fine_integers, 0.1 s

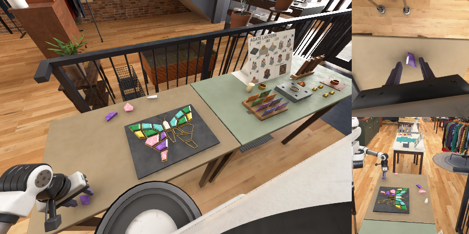R 453 237 32, 0 -1 -100, -27 96 -1, 45. Base. Camera 241 -31 574, 59 -26 -76, -40 -92 0
45272,23696,3177,4217,-31087,127,4475,0,0,0

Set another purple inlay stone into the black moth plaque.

45262,23691,2321,4211,-31087,116,4475,3,22,1
